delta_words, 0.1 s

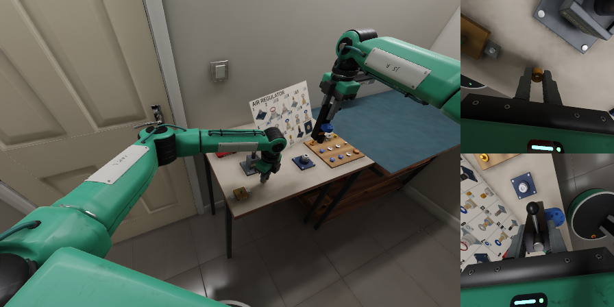R 338 317 546, 0 100 0, 23 0 -97, 32. L 146 588 473, -1 100 0, 71 1 71, 18. Base. Camera 624, 0 68 73, 100 0 0

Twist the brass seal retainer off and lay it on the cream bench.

R up 2 near 1 close 11 L down 18 near 1 tipaway 0 close 8
